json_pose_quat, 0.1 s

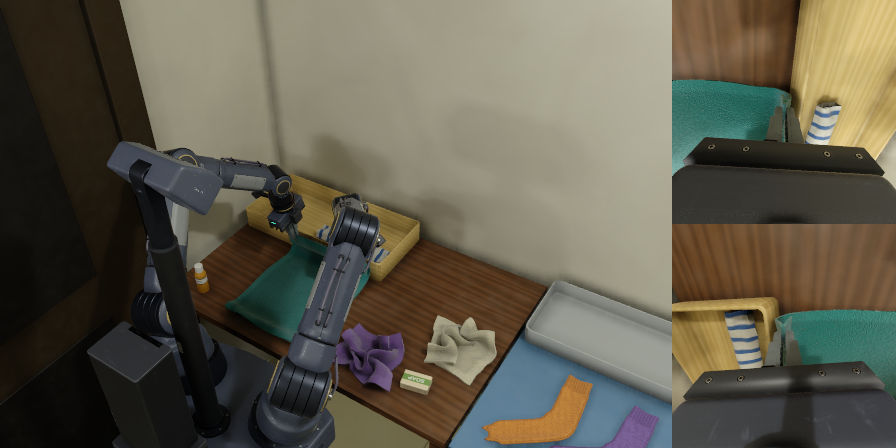R 581 -8 81, 21 0 -98, -98 0 -21, 4. L 581 229 81, 20 0 -98, 98 0 20, 4. Base. Camera -607 -828 1376, 62 47 -63, 57 -82 -5
{"right": {"position": [0.581, -0.008, 0.081], "rotation": [0.073, -0.703, 0.704, -0.075], "gripper": 0.004}, "left": {"position": [0.581, 0.229, 0.081], "rotation": [0.073, 0.705, 0.702, 0.072], "gripper": 0.004}, "base": [0.000, 0.000, 0.000]}

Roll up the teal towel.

{"right": {"position": [0.582, -0.007, 0.063], "rotation": [0.074, -0.702, 0.704, -0.075], "gripper": 0.000}, "left": {"position": [0.582, 0.230, 0.062], "rotation": [0.074, 0.705, 0.702, 0.072], "gripper": 0.000}}
